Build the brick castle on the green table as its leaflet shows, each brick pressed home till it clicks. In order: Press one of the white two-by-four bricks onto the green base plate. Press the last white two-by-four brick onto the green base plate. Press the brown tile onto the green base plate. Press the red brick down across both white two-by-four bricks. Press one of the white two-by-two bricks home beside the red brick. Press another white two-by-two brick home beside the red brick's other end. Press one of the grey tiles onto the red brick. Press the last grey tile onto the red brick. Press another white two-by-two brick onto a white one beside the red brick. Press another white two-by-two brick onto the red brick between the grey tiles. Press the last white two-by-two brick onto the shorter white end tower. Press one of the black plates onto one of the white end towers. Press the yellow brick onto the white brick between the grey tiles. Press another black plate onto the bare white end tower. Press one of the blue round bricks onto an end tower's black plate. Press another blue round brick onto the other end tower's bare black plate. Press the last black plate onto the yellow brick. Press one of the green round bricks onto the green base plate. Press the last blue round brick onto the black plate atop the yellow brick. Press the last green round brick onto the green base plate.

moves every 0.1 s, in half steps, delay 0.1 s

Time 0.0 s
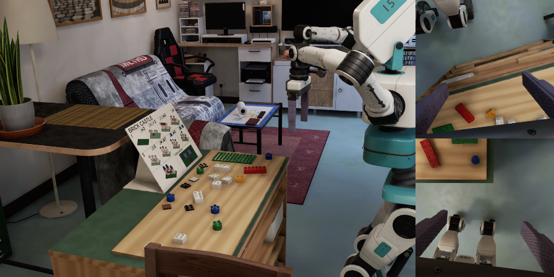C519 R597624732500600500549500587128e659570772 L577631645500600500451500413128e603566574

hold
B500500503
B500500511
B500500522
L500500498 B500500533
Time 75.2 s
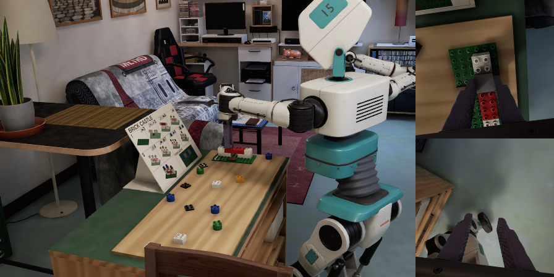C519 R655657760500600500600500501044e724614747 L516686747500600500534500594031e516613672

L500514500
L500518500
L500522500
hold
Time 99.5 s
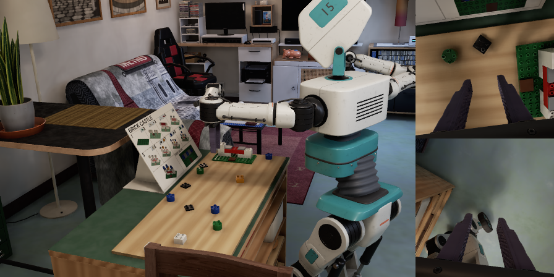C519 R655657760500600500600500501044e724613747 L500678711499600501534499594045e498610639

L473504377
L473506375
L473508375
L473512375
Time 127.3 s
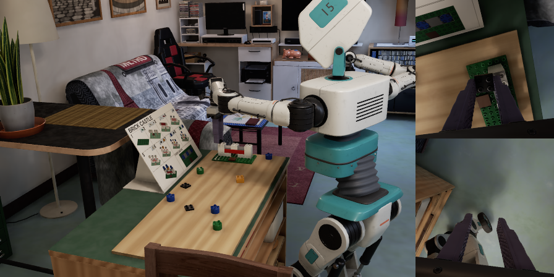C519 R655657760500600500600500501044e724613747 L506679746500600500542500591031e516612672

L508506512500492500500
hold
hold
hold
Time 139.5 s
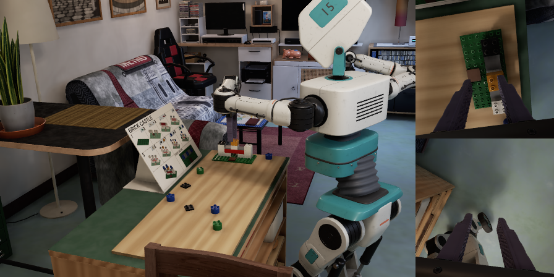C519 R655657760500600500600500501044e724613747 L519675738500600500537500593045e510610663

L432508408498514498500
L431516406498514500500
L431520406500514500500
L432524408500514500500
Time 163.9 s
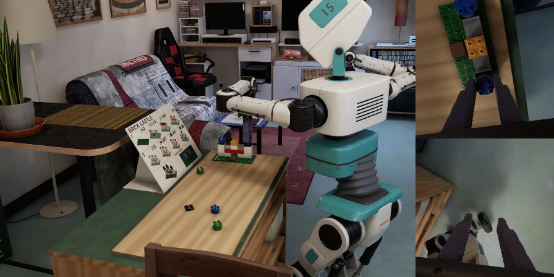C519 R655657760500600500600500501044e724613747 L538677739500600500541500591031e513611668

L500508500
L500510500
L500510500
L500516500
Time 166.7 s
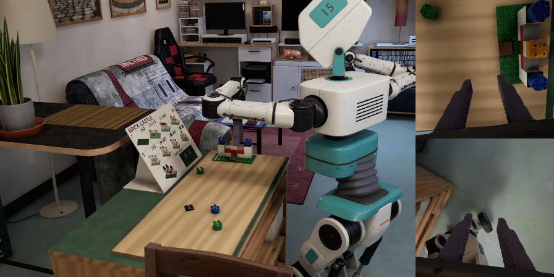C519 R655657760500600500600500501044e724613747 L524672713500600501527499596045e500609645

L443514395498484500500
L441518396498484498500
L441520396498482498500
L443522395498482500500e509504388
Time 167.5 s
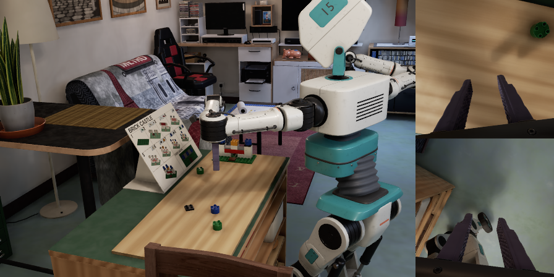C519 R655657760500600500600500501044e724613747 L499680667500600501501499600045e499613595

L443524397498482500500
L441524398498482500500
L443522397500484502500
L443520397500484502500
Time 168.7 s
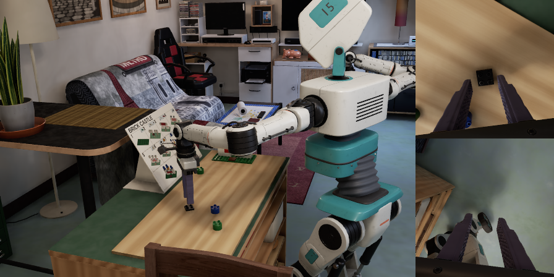C519 R655657760500600500600500501044e724613747 L474691621500600500474500597045e519613563

hold
L500508502
L498518502
L498530500
L500536498
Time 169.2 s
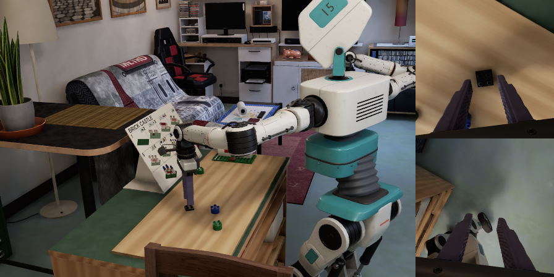C519 R655657760500600500600500501044e724613747 L474692622500600500474500597045e519613563

L500528500
L500514500
L500506500
hold
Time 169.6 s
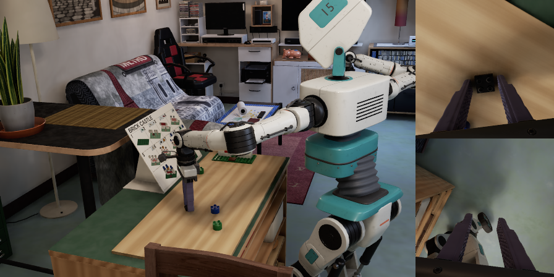C519 R655657760500600500600500501044e724613747 L474698621500600500474500597045e518613564

hold
hold
L500498500500500500460
L500498500500500500460
L500500500500500500460
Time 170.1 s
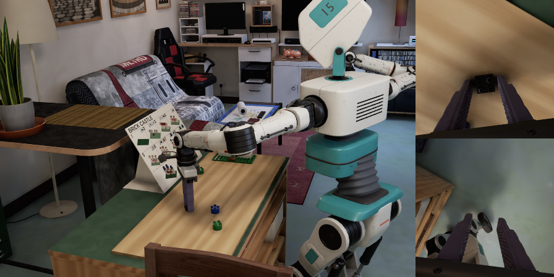C519 R655657760500600500600500501044e724613747 L473698621500600500474500597045e518613564

hold
L500500500500500500469
hold
L500496500
L500488500
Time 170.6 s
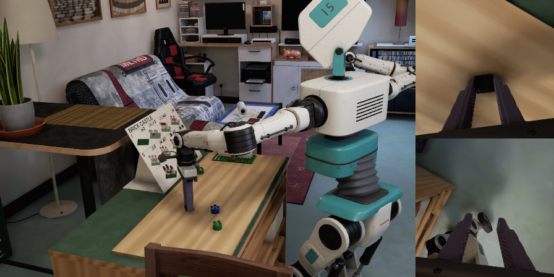C519 R655657760500600500600500501044e724613747 L473698621500600500474500597031e518613564

L500478502
L502472502
L506470514500502500500
L513472532500506500500
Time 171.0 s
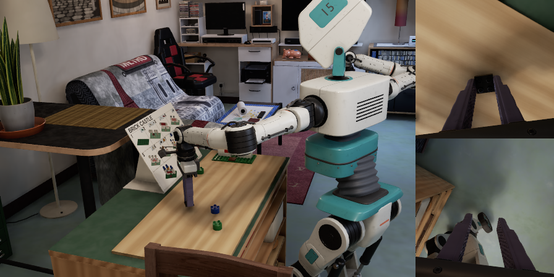C519 R655657760500600500600500501044e724613747 L474693622500600500475500597031e519613563

L522474557500508500500
L534474583500512498500
L541474599500514498500
L543476607500514500500
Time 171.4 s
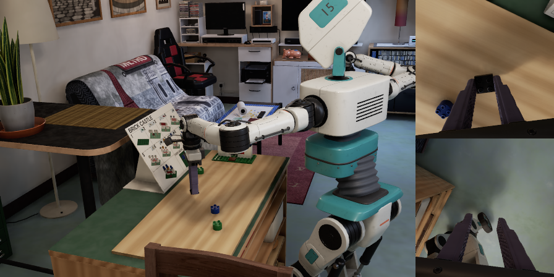C519 R655657760500600500600500501044e724613747 L480687637500600500482500598031e514613568

L545476609500514500500
Re502500500 L543478609502516500500e454494581
L543480609502516498500
L543478609502514500500
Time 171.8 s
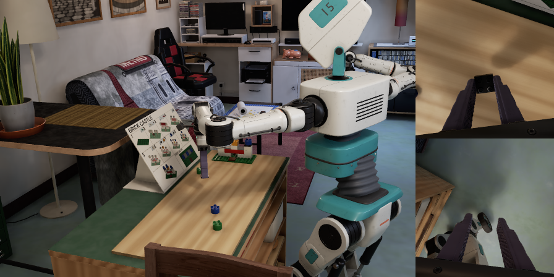C519 R655657760500600500600500501044e724613747 L489682661500600500494500600031e503614584

L545482607500514500500
L545484607500516500500
L545486609502516500500
L543486609502514500500
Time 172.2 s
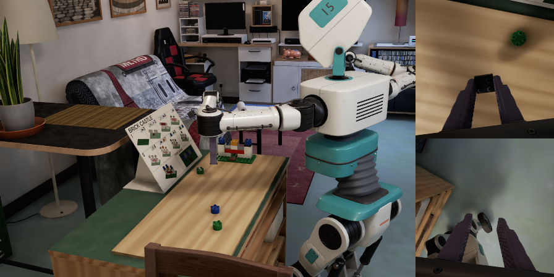C519 R655657760500600500600500501044e724613747 L499678685500600499505501600031e496612607

L543486609502514500500e503486612
L543488609502516500500e511490612
L543490609502516500500e519496606
L543494607502514500500e529496609
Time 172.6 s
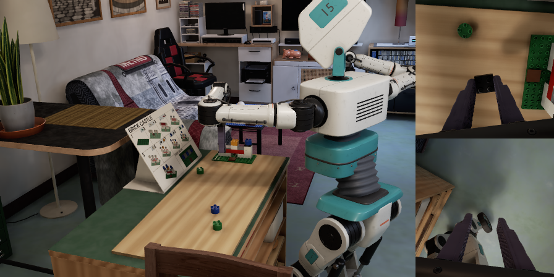C519 R655657760500600500600500501044e724613747 L509675709500600499517501599031e497611632

L545496609502514500500e539496607
L545498609502516500500
L539498599502514502500
L532500585504512502500
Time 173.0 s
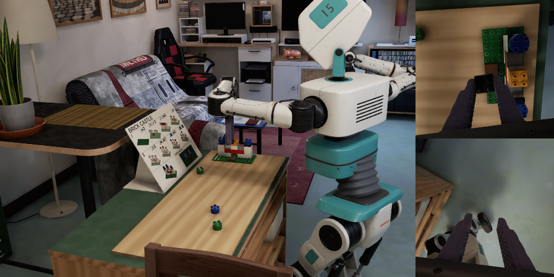C519 R655657760500600500600500501044e724614747 L519674732501600499528501596031e505610656

L524502563504508502500
L513504538502504500500
L502504516502502500500
hold
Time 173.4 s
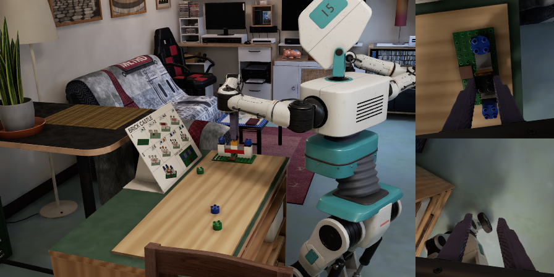C519 R655657760500600500600500501044e724614747 L523675744500600500533500594031e515610670

hold
hold
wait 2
L500504500
L500506500
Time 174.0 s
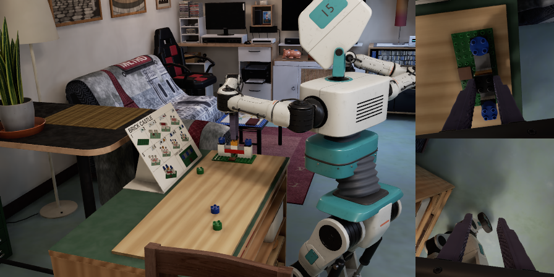C519 R655657760500600500600500501044e724614747 L523675744500600500533500594031e514610670

L500508500
L500508500
L500508500
L500508500
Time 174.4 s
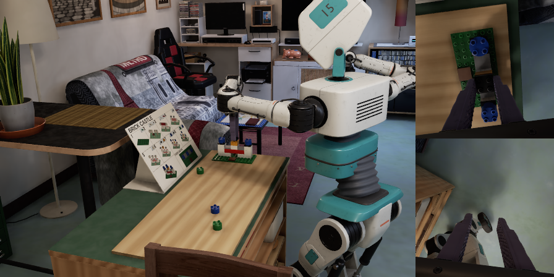C519 R655657760500600500600500501044e724614747 L523676744500600500533500594031e514611670

L500512500
L500518500
L500520500
L500520500
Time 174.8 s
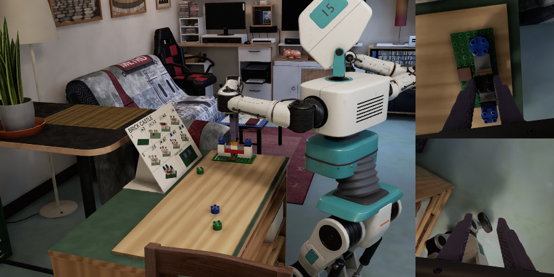C519 R655657760500600500600500501044e724614747 L523677744500600501533499594031e514612670

hold
L500518500
L500512500
L500506500
L500504500
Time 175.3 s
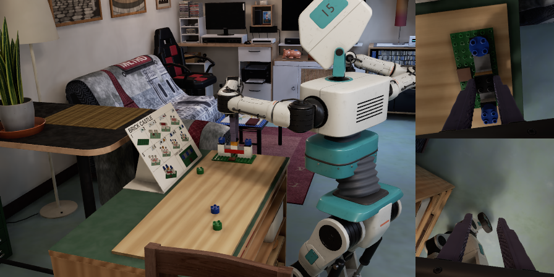C519 R655657760500600500600500501044e724614747 L523677744500600501533500594031e514612670

hold
hold
L500504500498500500513
hold
hold
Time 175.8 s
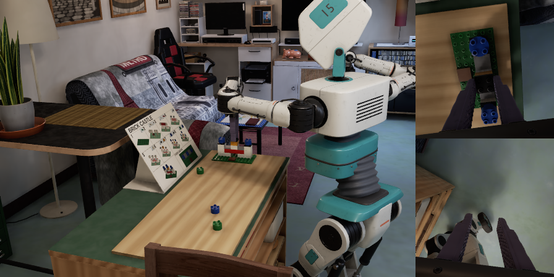C519 R655657760500600500600500501044e724614747 L523677744500600500533500594031e515612670

hold
hold
hold
L500494500
L500484498500502500500
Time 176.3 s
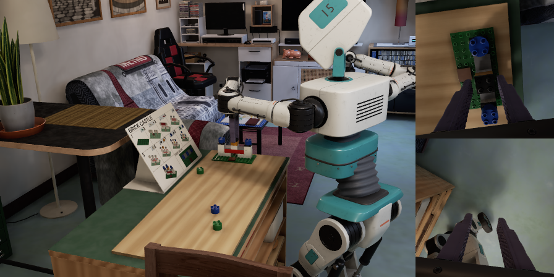C519 R655657760500600500600500501044e724614747 L523678744500600500533500594044e515612670

L490478488500508500500
L473480471500516500500
L453486451500528500500
L432494432500540498500
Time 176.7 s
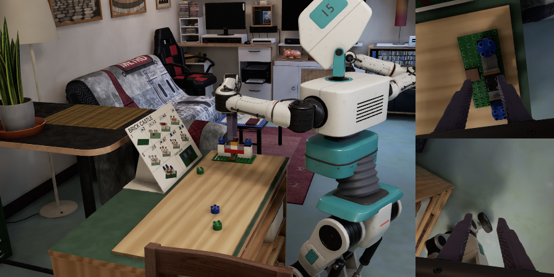C519 R655657760500600500600500501044e724614747 L519674740500600500542500591044e512610667

L420508418500548498500
L418526412500550500500
L416540412500552500500
L416548412498552500500
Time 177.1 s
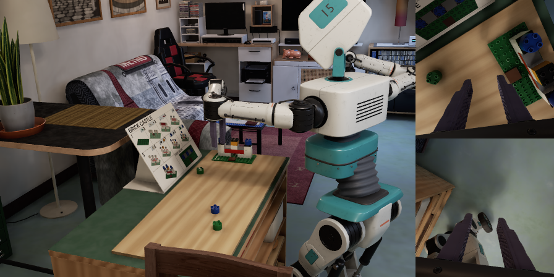C519 R655657760500600500600500501044e724614747 L502677722500600501571500570044e502611649

L422550418498548500500
L432548428500542500500
L449540447500532500500
L469528469498518500500
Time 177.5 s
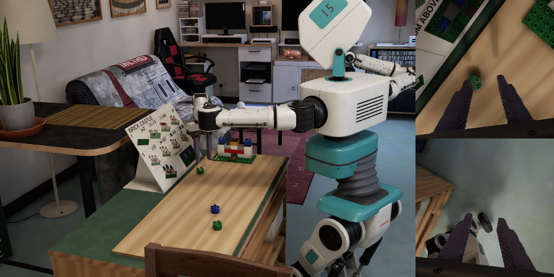C519 R655657760500600500600500501044e724614747 L485688705500600500591500542044e497616632

L486516486498508500500
hold
hold
hold
hold
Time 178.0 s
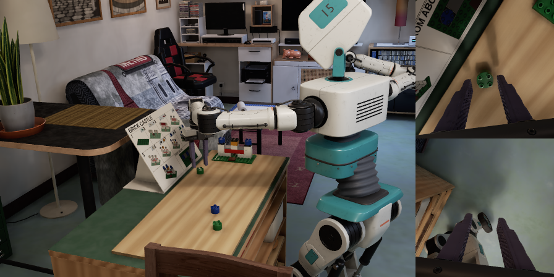C519 R655657760500600500600500501044e724614747 L483690702500600500593500536044e496618629

L500508500
L500518500e500498502
L500528500500498500500
L500528502
L500522500
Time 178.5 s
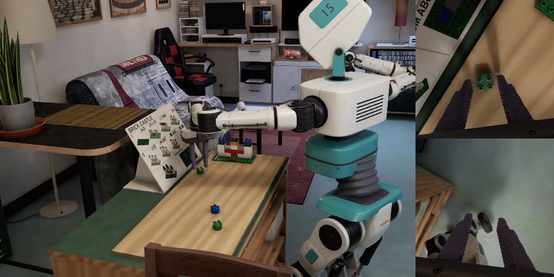C519 R655657760500600500600500501044e724613747 L483694702500600500593500537044e496618629

L500512500
hold
hold
hold
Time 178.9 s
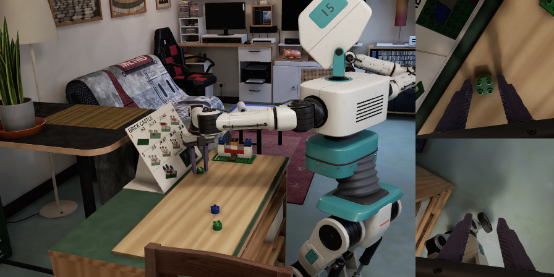C519 R655657760500600500600500501044e724614747 L483697702500600500593500537044e496619630

L500500500500500500460
L500500500500500500460
L500500500500500500460
L500500500500500500460
L500500500500500500490
L500500500500500500490
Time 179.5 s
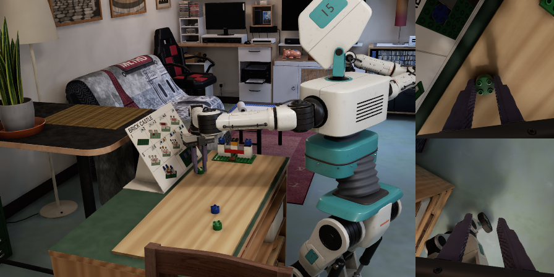C519 R655657760500600500600500501044e724614747 L483697702500600500593500537030e496619629

L500494500500500500490
L500486500
L500478500
L500472502
L506472510500506500500
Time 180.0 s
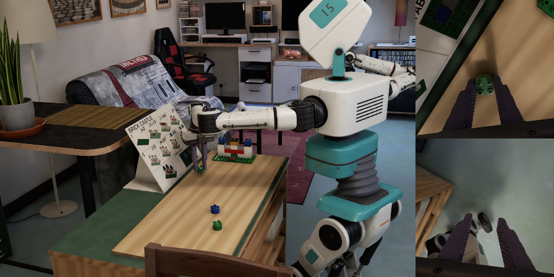C519 R655657760500600500600500501044e724614747 L483694702500600500593500537030e496618629

L515478524500514500500
L525484543500524500500
L538490565500536500500
L548494581500544500500
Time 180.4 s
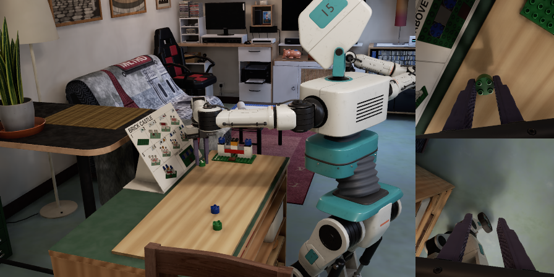C519 R655657760500600500600500501044e724614747 L486689708500600500596500527030e497617634

L552498589502548502500
L550500589502550502500
L548504585502548500500
L542508571502540500500
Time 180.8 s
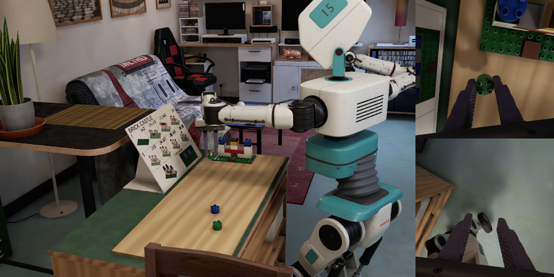C519 R655657760500600500600500501044e724613747 L497689726500600500600500491030e503617652

L531510551502528500500
L519512530500516500500
L508514514500508500500
L502512504
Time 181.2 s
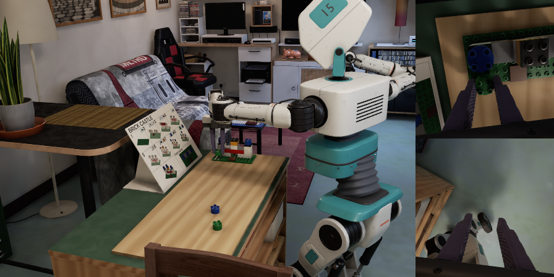C519 R655657760500600500600500501044e724613747 L504691738500600500595500469030e510618664

L500508500
L500506500
hold
hold
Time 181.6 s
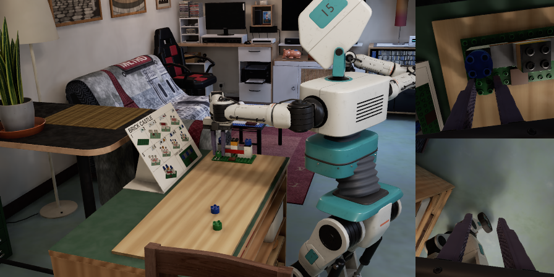C519 R655657760500600500600500501044e724614747 L504693739500600500595500468030e510619664

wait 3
L500502500
L500504500500502500500
L500506500
L500508500
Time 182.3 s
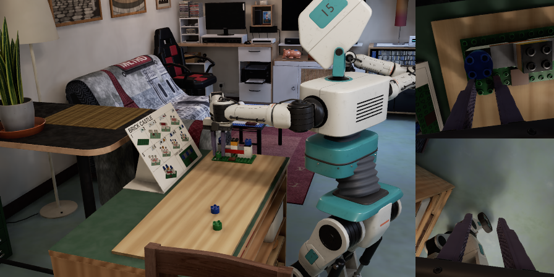C519 R655657760500600500600500501044e724614747 L504694739500600500594500467030e510620664

L500508500
L500508500
L500510500
L500514498
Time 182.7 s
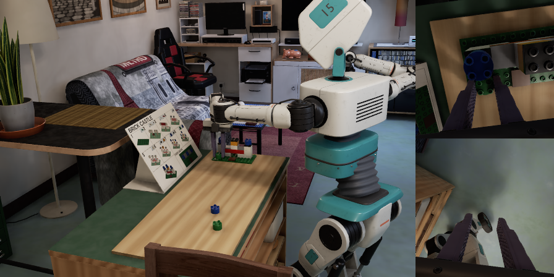C519 R655657760500600500600500501044e724614747 L504695739500600500594500467030e510620664

L500518498
L500522498
hold
L500516498
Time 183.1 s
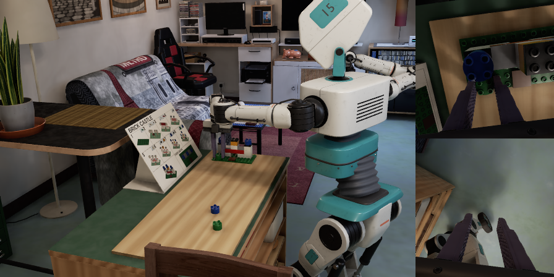C519 R655657760500600500600500501044e724613747 L504696739500600500594500467030e510621664

L500510498
L500502498
hold
hold
hold
